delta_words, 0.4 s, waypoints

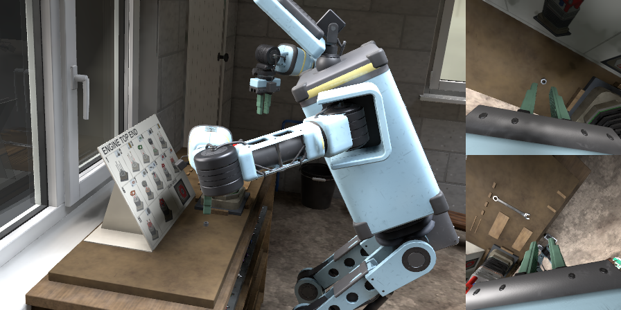R 141 394 1870, 1 100 1, 80 -1 60, 22. L -34 584 1363, 0 100 -1, -3 1 100, 25. Base. Camera 665, 2 29 96, 100 -7 0

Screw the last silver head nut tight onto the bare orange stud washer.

R near 1 tipaway 0 L left 1 down 47 B500500500
